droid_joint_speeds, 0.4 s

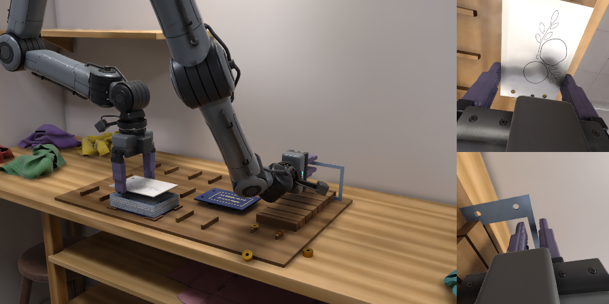R joints 18 8 -60 37 34 32 -46, 565 -83 96, 89 46 -4, 4 1 100, 21. L joints -18 26 -52 111 -5 -80 -1, 151 76 73, 0 0 -100, -89 -46 0, 91. Torso joints 698. Base. Camera -214 -990 452, 49 83 -27, 86 -51 0

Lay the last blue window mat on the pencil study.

[0.00, 0.00, 0.00, 0.00, 0.00, 0.00, 0.00, 1.00, 0.02, -0.01, -0.02, -0.09, 0.01, 0.07, 0.00, 0.10, 0.000, 0.000, 0.000, 0.000]
